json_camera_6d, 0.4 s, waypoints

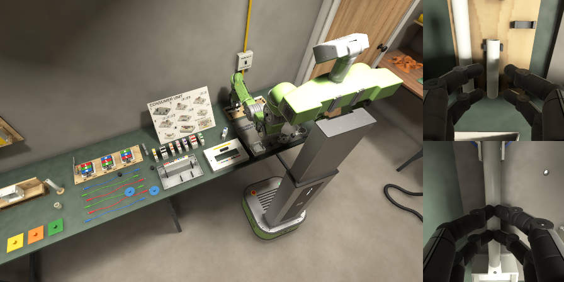R 592 -166 1689, 1 59 81, -91 33 -24, 0, tips 18 -5 147, 18 7 146, -18 6 146, -18 -7 147. L 170 -261 1742, 0 60 80, 40 73 -55, 24, tips 19 20 147, 18 -20 147, -18 -20 146, -18 20 146. Base. Camera 2161, -1 -60 -80
{"right": {"position": [0.592, -0.166, 1.689], "rotation": [0.407, 0.736, -0.541, -0.913, 0.332, -0.236], "gripper": 0.000, "thumb": [0.018, -0.005, 0.147], "index": [0.018, 0.007, 0.146], "middle": [-0.018, 0.006, 0.146], "ring": [-0.018, -0.007, 0.147]}, "left": {"position": [0.170, -0.261, 1.742], "rotation": [0.918, -0.318, 0.237, 0.397, 0.733, -0.552], "gripper": 0.024, "thumb": [0.019, 0.020, 0.147], "index": [0.018, -0.020, 0.147], "middle": [-0.018, -0.020, 0.146], "ring": [-0.018, 0.020, 0.146]}, "base": [0.000, 0.000, 0.000]}

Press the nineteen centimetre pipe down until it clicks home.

{"right": {"position": [0.592, -0.164, 1.692], "rotation": [0.407, 0.729, -0.550, -0.913, 0.331, -0.238], "gripper": 0.024, "thumb": [0.018, -0.020, 0.147], "index": [0.018, 0.020, 0.147], "middle": [-0.018, 0.021, 0.146], "ring": [-0.018, -0.020, 0.146]}, "left": {"position": [0.170, -0.262, 1.744], "rotation": [0.918, -0.318, 0.237, 0.397, 0.733, -0.553], "gripper": 0.025, "thumb": [0.019, 0.020, 0.146], "index": [0.018, -0.021, 0.147], "middle": [-0.018, -0.021, 0.147], "ring": [-0.018, 0.020, 0.147]}, "base": [0.000, 0.000, 0.000]}
